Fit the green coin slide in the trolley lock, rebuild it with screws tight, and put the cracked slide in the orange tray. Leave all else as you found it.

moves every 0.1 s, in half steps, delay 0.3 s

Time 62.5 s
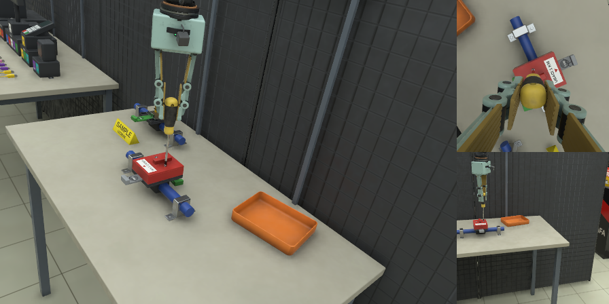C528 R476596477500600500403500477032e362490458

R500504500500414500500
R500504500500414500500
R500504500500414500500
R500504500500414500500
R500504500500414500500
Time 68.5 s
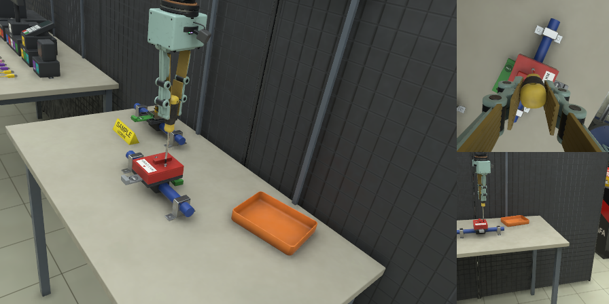C528 R476594477500600500437500422032e361490458

R500502500500584500500
R502502500500582500500
R502506500500556500500
R500512498500520500500
R498510500500476498500
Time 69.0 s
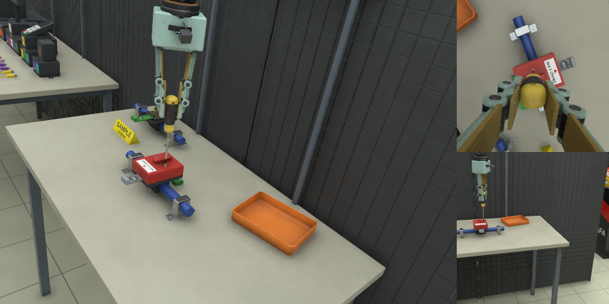C528 R476594477500600500401500487032e362491458

R498504500500440500500
R500504502500420500500
R500504500500416502500
R498504500500416500500
R500504500500416500500
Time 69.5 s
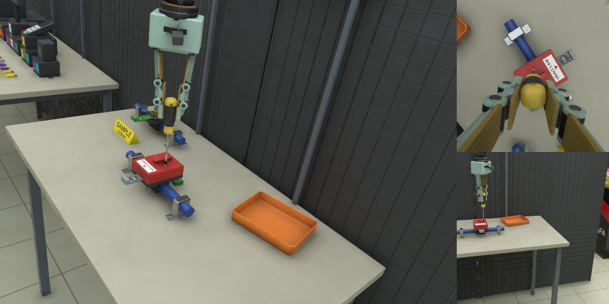C528 R476596477501600500400501492032e361490458

R500504500500416500500
R500504500500416500500
R500504500500416500500
R500504500500416500500
R500504500500416500500
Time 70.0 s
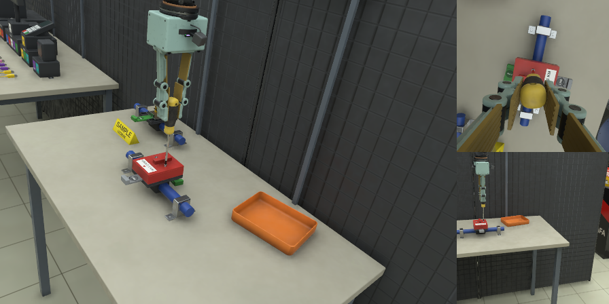C528 R476596477500600500434500425032e361490458

R500504498500416500500
R500504498500416500500
R500504498500416500500
R500504500500416500500
R500504500500416500500
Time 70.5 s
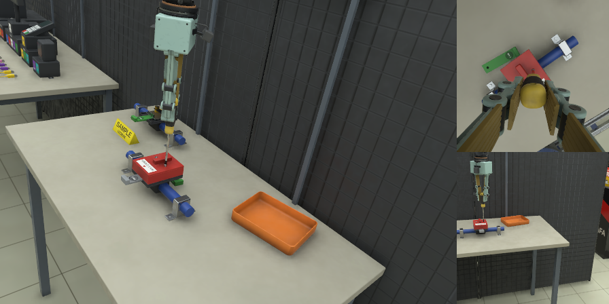C528 R476596477500600500503500400032e361490458

R500504500500416500500
R500504500500416500500
R502504500500416500500
R500504500500416500500
R500504498500418500500
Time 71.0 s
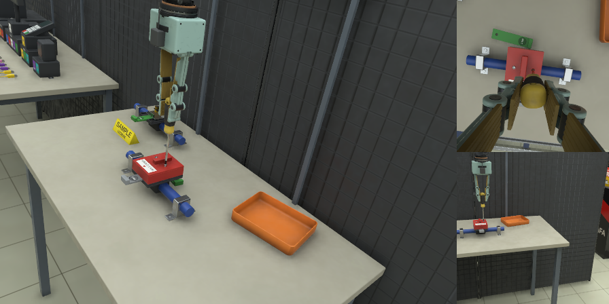C528 R476596476500600500571500430032e361490457

R502504500500418500500
R502504500500416500500
R502504500498416500500
R502504500500416500500
R502504500500416500500
